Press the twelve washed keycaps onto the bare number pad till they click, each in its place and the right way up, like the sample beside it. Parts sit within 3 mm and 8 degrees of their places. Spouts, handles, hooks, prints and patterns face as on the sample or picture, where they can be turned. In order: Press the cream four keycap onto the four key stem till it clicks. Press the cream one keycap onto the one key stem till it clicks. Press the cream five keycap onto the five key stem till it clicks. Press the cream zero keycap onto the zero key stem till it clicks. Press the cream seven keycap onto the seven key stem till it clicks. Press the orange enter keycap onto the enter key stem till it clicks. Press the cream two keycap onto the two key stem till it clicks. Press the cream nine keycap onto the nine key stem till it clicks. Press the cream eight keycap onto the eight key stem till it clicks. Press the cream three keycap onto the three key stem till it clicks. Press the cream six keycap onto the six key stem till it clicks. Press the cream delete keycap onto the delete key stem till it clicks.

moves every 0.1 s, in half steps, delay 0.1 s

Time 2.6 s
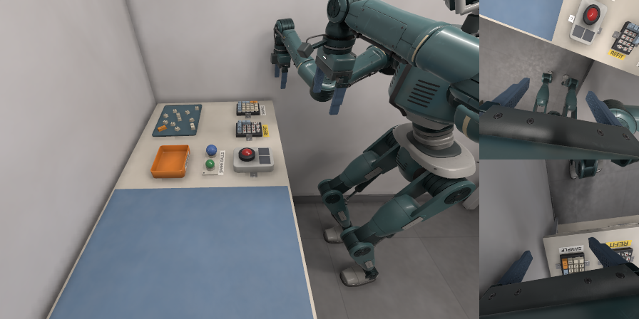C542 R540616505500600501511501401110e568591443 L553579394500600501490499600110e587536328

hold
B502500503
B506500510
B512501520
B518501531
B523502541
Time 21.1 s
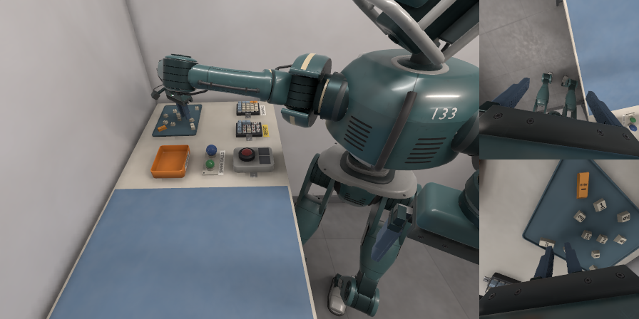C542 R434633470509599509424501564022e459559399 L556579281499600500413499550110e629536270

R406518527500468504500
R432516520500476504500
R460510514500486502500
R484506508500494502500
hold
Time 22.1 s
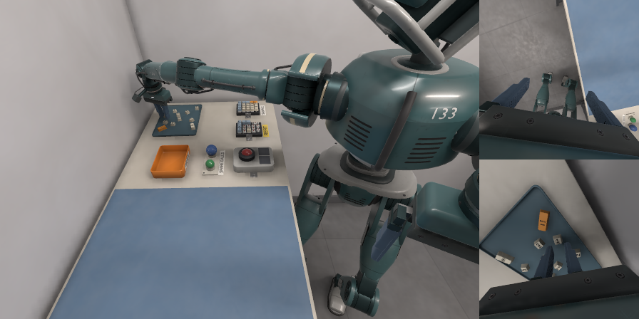C542 R412637476505599511409500542022e462568418 L556579281499600500413499550110e629536270

R500516500
R500518500
R500514498
R502510500
hold
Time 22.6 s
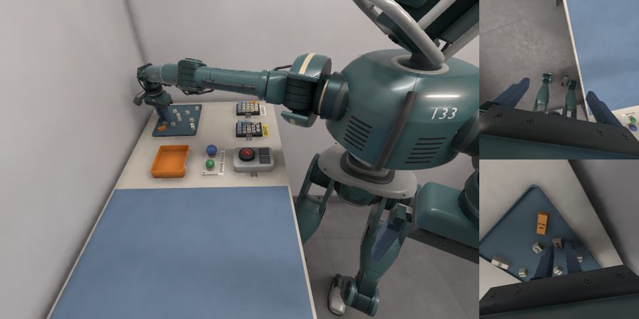C542 R412640476505599511409500542022e462569419 L556579281499600500413499550110e629536270

R500502500
R498500498500498500490
hold
R500500500
hold
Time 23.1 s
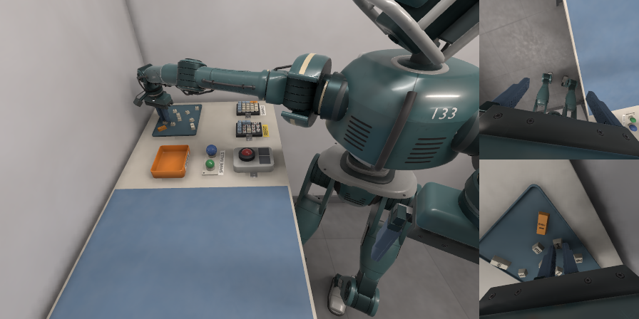C542 R413641476505599511409500542014e462569419 L556579281499600500413499550110e629536270

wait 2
R500478500
R504456500500502500500
R522450494500508500500
R546460488500516498500
R576476478500524498500
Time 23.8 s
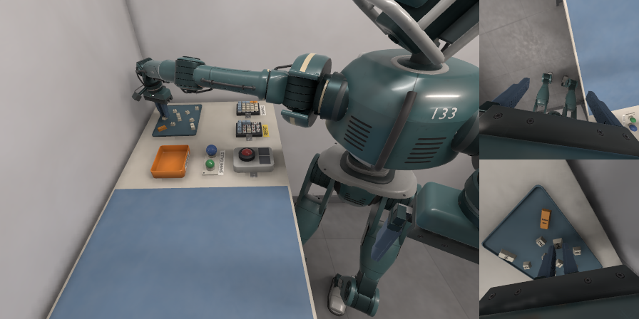C542 R415633475505599511411500545014e460564412 L556579281499600500413499550110e629536270

R598492475500532498500
R612500471500536498500
R622502469500540498500e500480430
R626502467500542498500
R624502467500542496500
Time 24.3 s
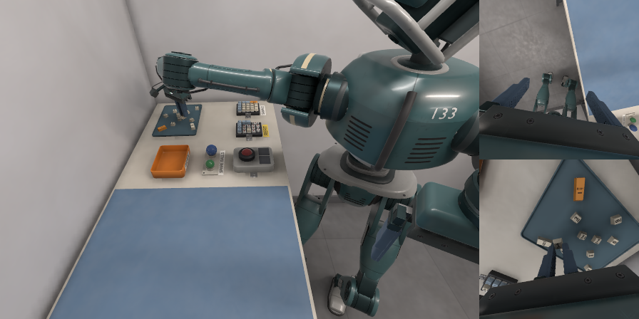C542 R442630468508599509429499570014e460556393 L556579281499600500413499550110e629536270

R622502467498540496500
R624502467498542496500
R622500467498542498500
R624500467500542498500
R622500467500540496500
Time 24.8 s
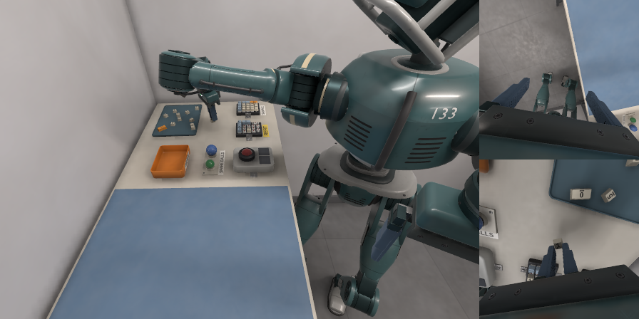C542 R474630460510599505460499591014e461552387 L556579281499600500413499550110e629536270

R622502467498542496500e498502508
R618504467498540498500e496508520
R614508467500540498500
R588508475500530498500
R562506482500522498500
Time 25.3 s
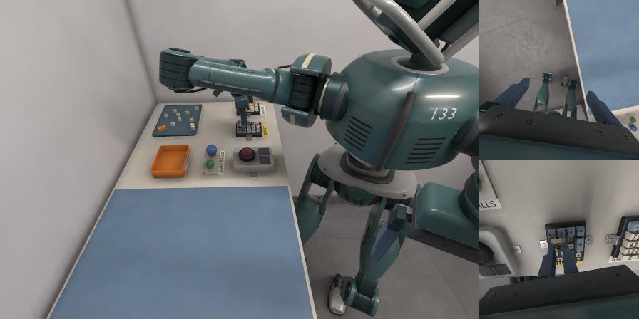C542 R504631452512599501495500600014e461553392 L556579281499600500413499550110e629536270

R532504492
R512502496500504498500
hold
R500500500
hold
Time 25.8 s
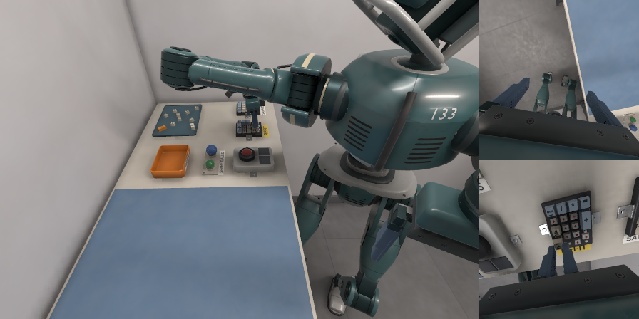C542 R510632450512599500502500600014e461553394 L556579281499600500413499550110e629536270

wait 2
R498506500
R498512502
R498514502
R498512502
R500510500
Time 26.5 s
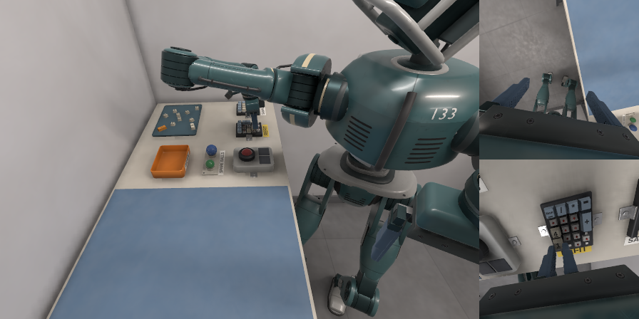C542 R510634450513599500501500600014e460554395 L556579281499600500413499550110e629536270

R500508498
hold
R500502500500500500505
hold
hold
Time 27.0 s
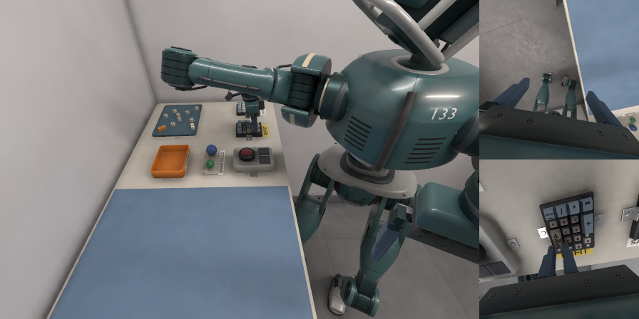C542 R510636450513599500502500600019e460554395 L556579281499600500413499550110e629536270

hold
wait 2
R500494500
R502490500500500500497
R504492500
R504496500498500500482
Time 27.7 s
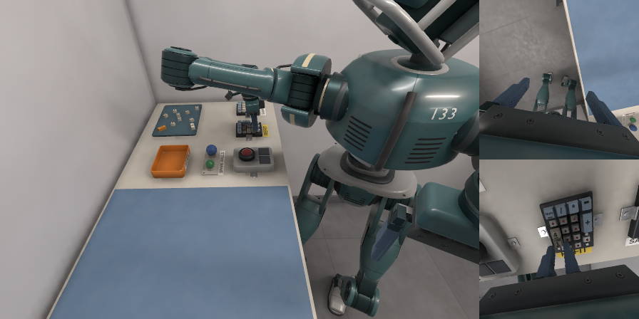C542 R510634450513599500501500600016e460554395 L556579281499600500413499550110e629536270

R502500500
R500502502
R500508500
R500514500
R500516500
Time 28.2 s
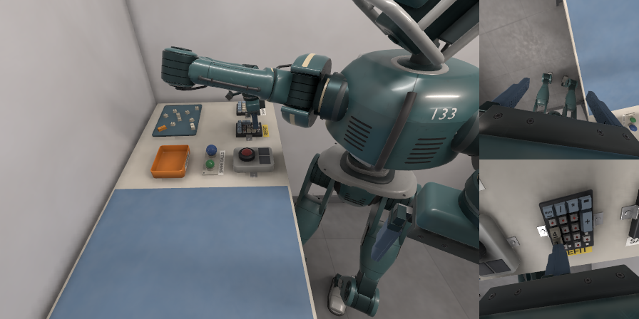C542 R511635451513599500501500600000e460554396 L556579281499600500413499550110e629536270

R500520498500500500500
hold
hold
hold
R500506500
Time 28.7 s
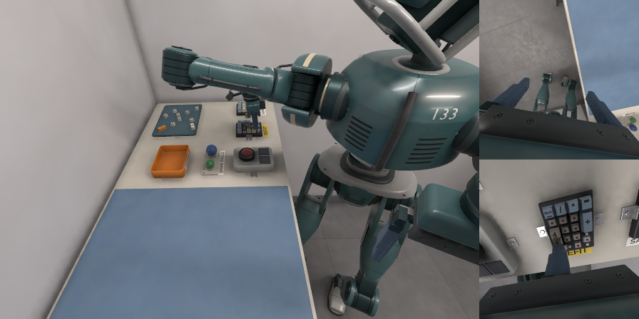C542 R511636451512599500501499600000e460554396 L556579281499600500413499550110e629536270

R496494502498498500512
R476486510500490500500
R452480522500480500522
R424486534500466500500
R402494543500456500500
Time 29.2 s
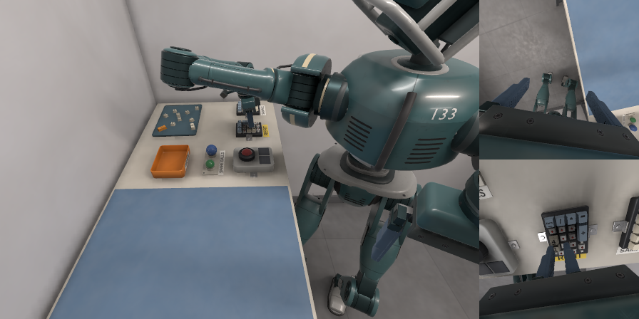C542 R501632455512599501487500599022e461553392 L556579281499600500413499550110e629537270

R390500547500452502500
R388502547500452502500
R388502547500452502500
R386502549502452502500
R386502549502452502500e496516524
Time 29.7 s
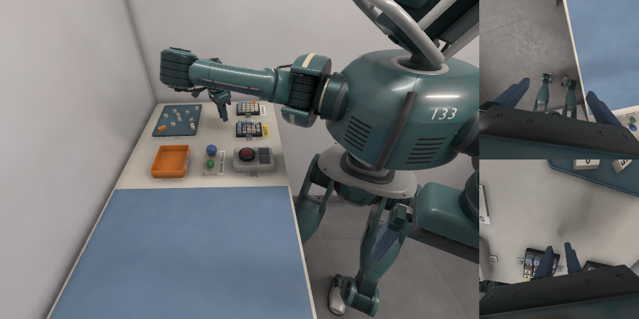C542 R475632465511599506450501587022e461553392 L556579281499600500413499550110e629536270

R386506547500452502500e496518532
R388514545500452504500e496522542
R394522543500454504500
R420524533500466502500
R446520524502478502500
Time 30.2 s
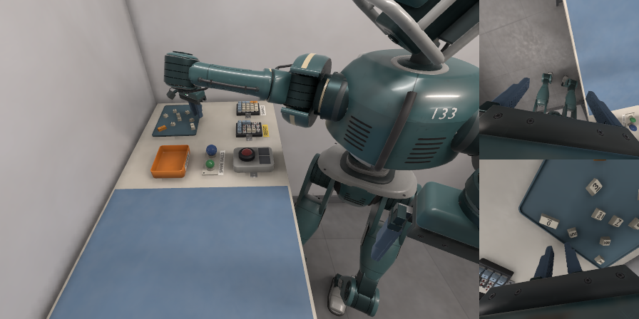C542 R445636477508599510418501557022e460559403 L556579281499600500413499550110e629536270

R474512512502490502500
R492504504500496502500
hold
hold
hold
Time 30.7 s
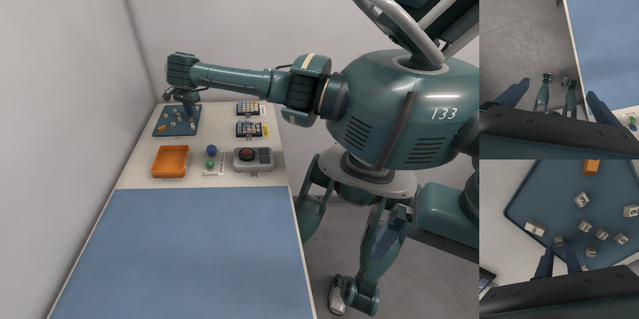C542 R442638479507599510415500553022e460560406 L556579281499600500413499550110e629536270

hold
R500506502
R500510504
R500512504
R500510502
hold
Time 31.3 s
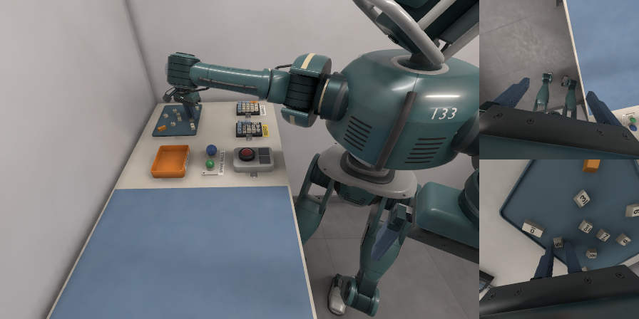C542 R442640479507599510415500553022e460561406 L556579281499600500413499550110e629536270

R500504500
hold
R500500500500502500490
hold
R500500500500500500500
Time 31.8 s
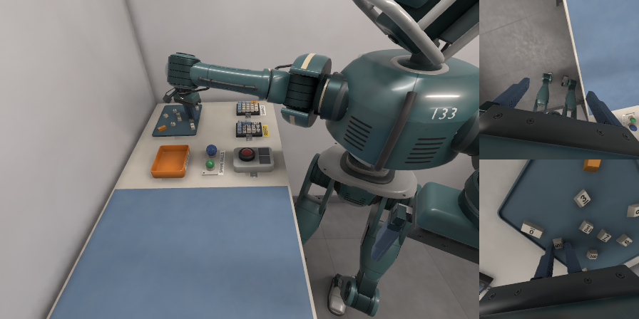C542 R442640480507599510415500553017e460561407 L556579281499600500413499550110e629536270

hold
hold
hold
R500480500
R502460500500504500500
R514454496500516500500
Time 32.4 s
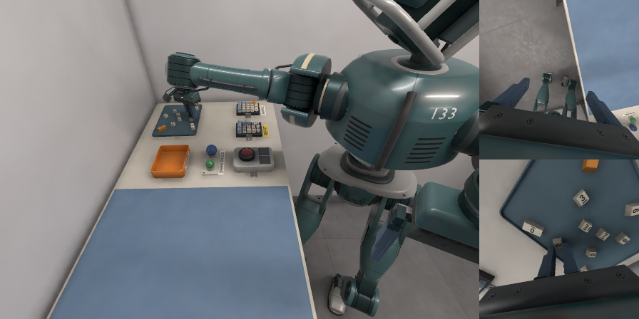C542 R442636479507599510416500554014e460560406 L556579281499600500413499550110e629536270

R532462488500534498500
R556478478500558498500
R570492470500578498500
R580498467500590498500
R582500465500592496500
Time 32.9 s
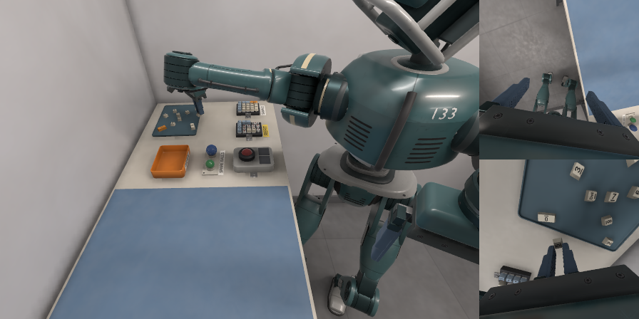C542 R454631475510599506449500586014e460558400 L556579281499600500413499550110e629536270

R582500463500594496500
R580500463500594496500
R578500463500592496500
R576500462500592496500e500506496
R574498464500592498500e498510496
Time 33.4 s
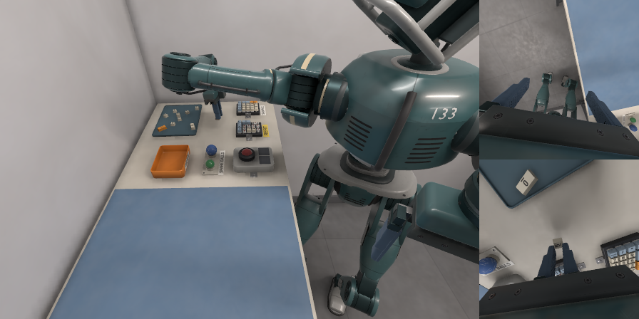C542 R477631464511599496538500592014e460557395 L556579281499600500413499550110e629537270

R574498464500594498500e498508502
R572500464498592496500e500500512
R570502466498590496500e500500516
R570502468500592496500
R564504472500584496500
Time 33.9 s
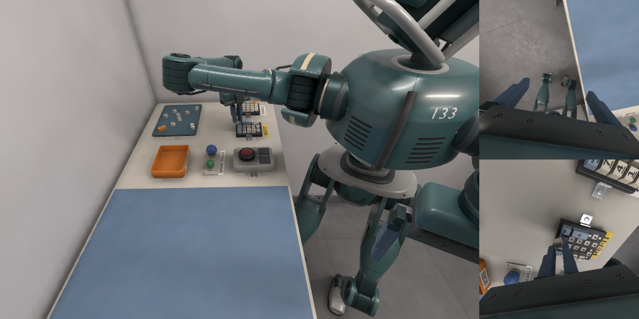C542 R494631456505599489591500541014e460558397 L556579281499600500413499550110e629536270

R550504478500566498500
R532504486500542498500
R516502492500520498500
hold
hold
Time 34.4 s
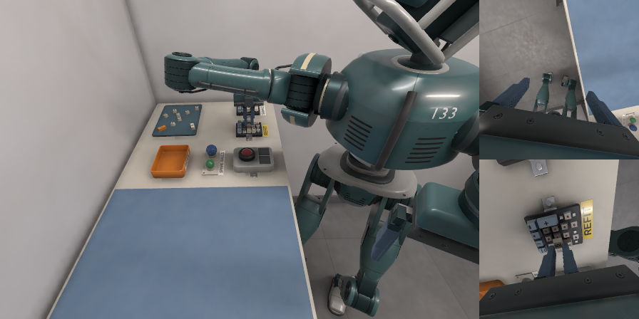C542 R504632452500599488600500499014e460559401 L556579281499600500413499550110e629536270

hold
hold
R500506502500502500500
R500512502
R500514502500502500500
R500514502
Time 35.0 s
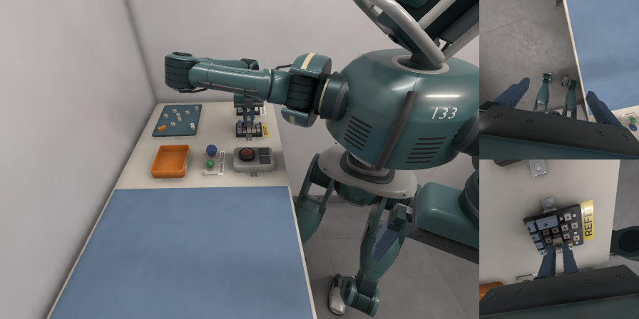C542 R503634453500599488600500498014e460559402 L556579281499600500413499550110e629536270

R500510500
R500508500
hold
R500502500500500500505
hold
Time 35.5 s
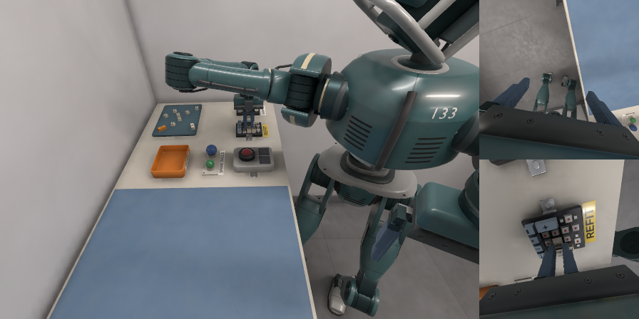C542 R504636453500599488600500498015e460559403 L556579281499600500413499550110e629536270

hold
hold
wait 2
R500496500
R500492498500500500497
R500492498
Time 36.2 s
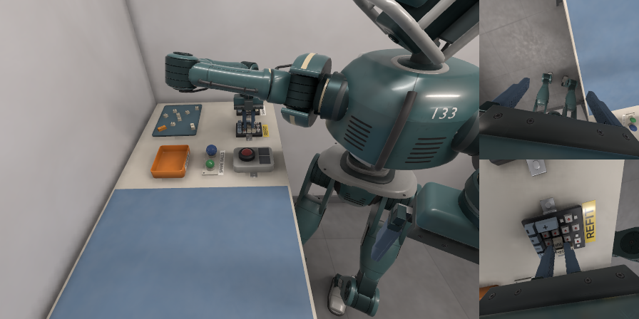C542 R503635453500599488600500498019e460559402 L556579281499600500413499550110e629536270

R500496498498502500481
hold
R500502498500500500500
R500508498
R500514498
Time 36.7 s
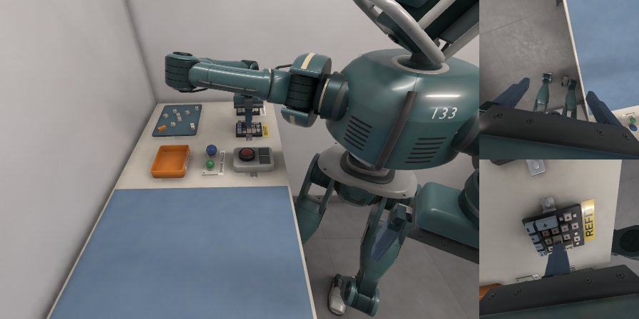C542 R503634452500599488600500497000e460559402 L556579281499600500413499550110e629536270

R500516500
R500520500
hold
hold
hold
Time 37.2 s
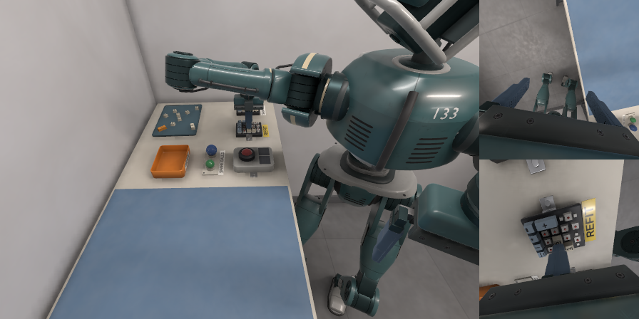C542 R504636452500599488600500497000e460559403 L556579281499600500413499550110e629536270

R500506502
R494494504500500500512
R476486508504496500500
R450482514510492500522
R420488526518488500500
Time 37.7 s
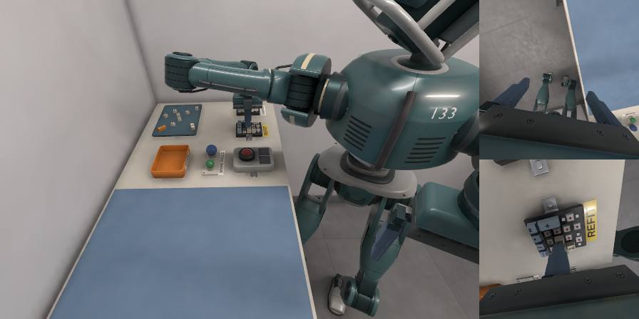C542 R500634453500599490600500499000e460558398 L556579281499600500413499550110e629536270

R396496537524484500500
R382500541526482502500
R378500539524482502500e502510452
R378500531524482504500e502518454
R380504525526482506500e504516460
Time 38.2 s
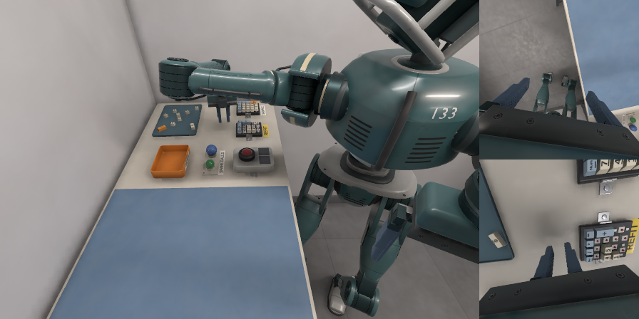C542 R472632462499599510599499514022e460559384 L556579281499600500413499550110e629536270

R382512519526482506500e504516470
R390518517522484506500e500524482
R414520513518488506500
R446520510512492504500
R474512506
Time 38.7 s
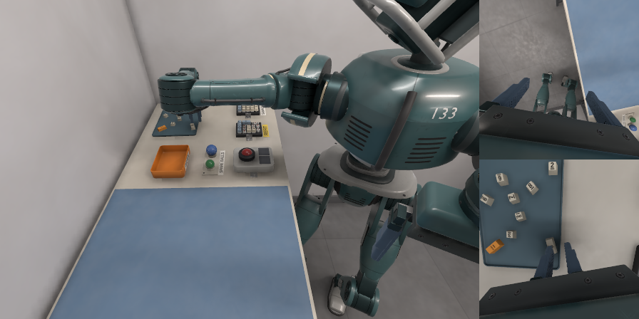C542 R445636466492596528596500527022e461564379 L555579281499600500413499550110e629536270

R492504502502498502500
hold
hold
hold
hold
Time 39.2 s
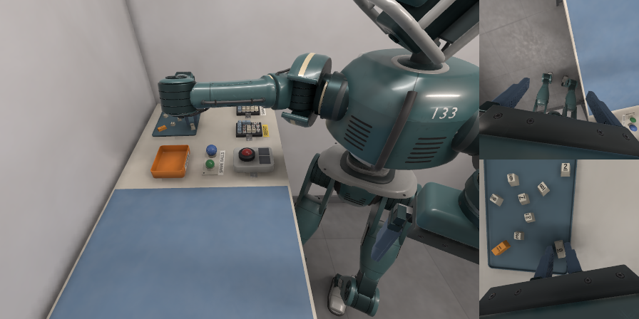C542 R443637466491595529596500529022e461564379 L556579281499600500413499550110e629536270

hold
R502500502
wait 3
R500506502
R498510504
R498512504
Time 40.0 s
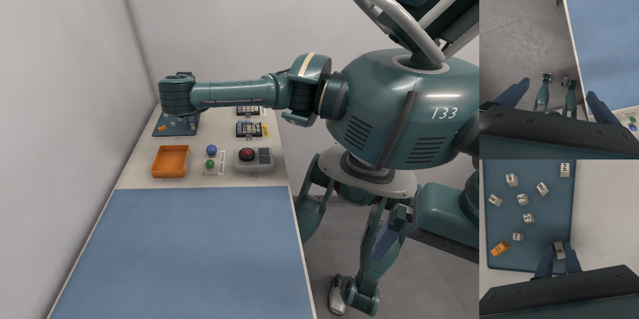C542 R443638467491595529596500528022e460565380 L556579281499600500413499550110e629536270

R500512502
hold
R500504500
hold
R498500500500500500490
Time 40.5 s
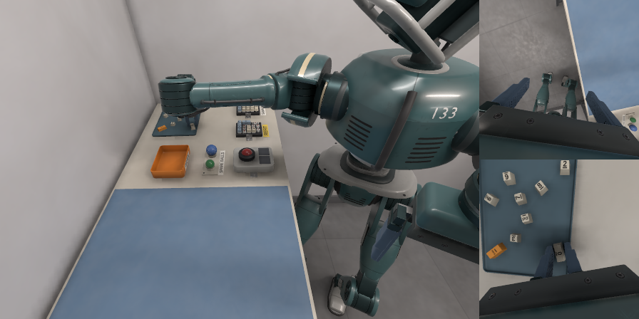C542 R443640467491595529596500529022e460565381 L556579281499600500413499550110e629536270

hold
hold
hold
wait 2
R502478500
R504456500500502500500
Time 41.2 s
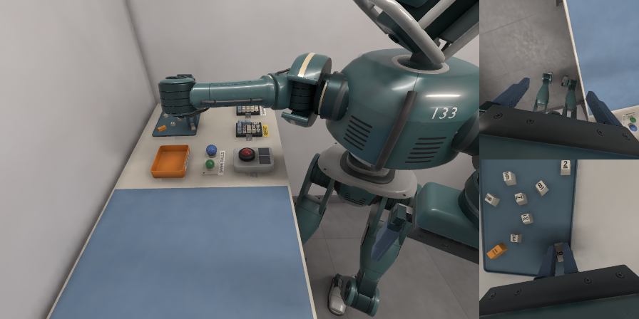C542 R443638467491595529596500528014e460565381 L555579281499600500413499550110e629536270

R514450500500516500500
R528458498500536498500
R550476494500562498500
R566492488500584498500
R574500486500594498500
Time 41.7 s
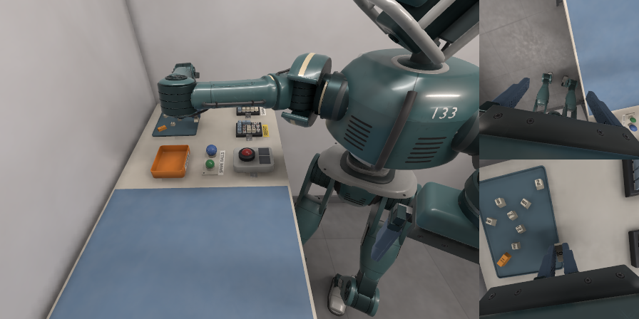C542 R452630466503595530599501487014e461564376 L556579281499600500413499550110e629536270

R576500486500598496500
R576500484500600496500
R576500482502600496500
R574500480502598498500
R574498480500600498500
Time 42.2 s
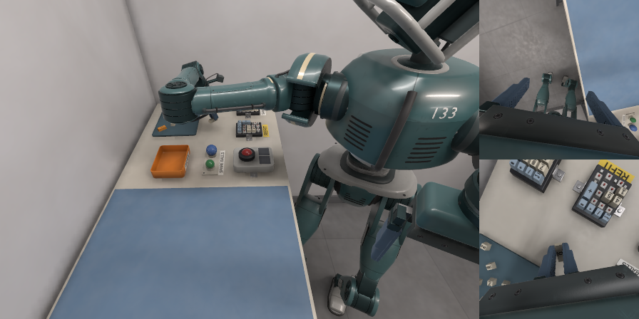C542 R470630462524595519561500421014e461568377 L556579281499600500413499550110e629536270

R572498480500598498500
R570500478500600496500
R568500478500600496500
R566500478500598498500
R566500480500598498500
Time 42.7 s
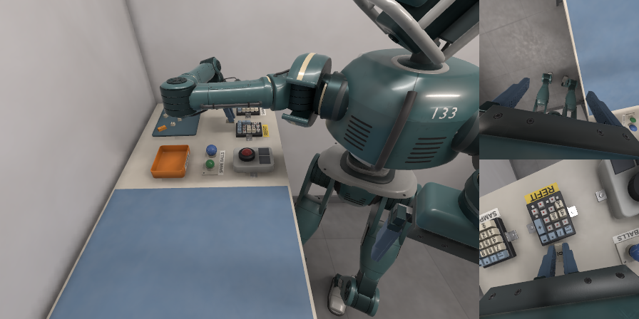C542 R490630456529595490467500405014e459569389 L556579281499600500413499550110e629536270

R564500480500598498500
R562500480498598498500
R560500480498596498500
R560502482500596496500
R554506486500588496500
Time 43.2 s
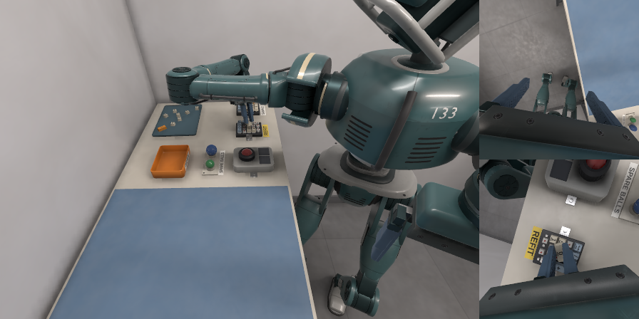C542 R507630452510595471406500466014e459569406 L556579281499600500413499550110e629536270

R540506490498566498500
R526506492498544498500
R514502496500522498500
hold
hold
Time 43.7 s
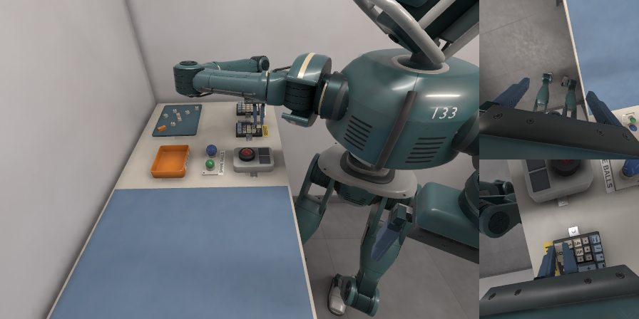C542 R513631450500595469400500501014e461569415 L556579281499600500413499550110e629536270

hold
hold
R500506500500500500500
R500512502500502500500
R500516502
R500516500
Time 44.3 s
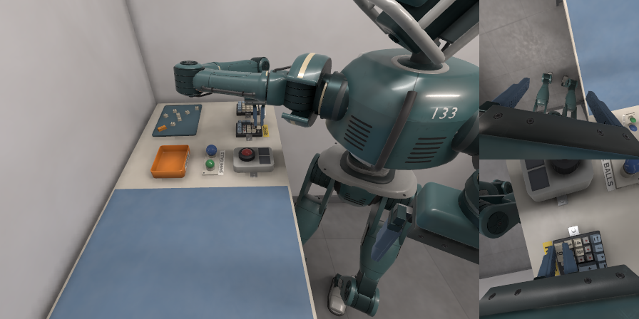C542 R513633451500595469400500502014e461569415 L556579281499600500413499550110e629536270

R500512498
R500508500
hold
R500502500500500500505
hold
